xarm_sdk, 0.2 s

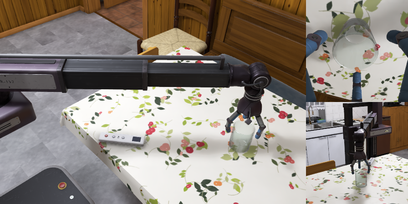R 727 -651 900, 0 0 -100, 0 100 0, 107, tips 0 -61 147, 53 31 147, -54 31 147. Camera -97 -1016 1773, 51 54 -67, 73 -68 0
arm.set_servo_cartesian([727.3, -650.5, 899.8, -180.0, 0.0, 180.0])
arm.set_gripper_position(640)
arm.move_thumb(0.0, -61.2, 146.5)
arm.move_index(53.1, 30.9, 146.7)
arm.move_middle(-53.7, 30.7, 146.7)

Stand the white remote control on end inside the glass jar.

arm.set_servo_cartesian([727.3, -650.6, 922.2, -180.0, 0.0, 180.0])
arm.set_gripper_position(639)
arm.move_thumb(0.0, -60.8, 146.5)
arm.move_index(53.3, 30.5, 146.5)
arm.move_middle(-53.4, 30.4, 146.8)
